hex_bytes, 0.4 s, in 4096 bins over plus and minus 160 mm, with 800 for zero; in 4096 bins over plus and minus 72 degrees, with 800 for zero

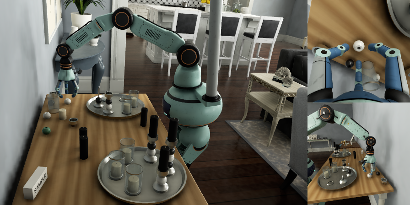R -433 590 1411, 0 100 1, 34 1 -94, 54, tips 0 -35 146, 30 17 146, -30 17 146. Base. Camera 650, 4 39 92, 100 -9 0

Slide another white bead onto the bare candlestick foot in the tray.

80D7F68E78008008009E2800800800800800800800800800800800800
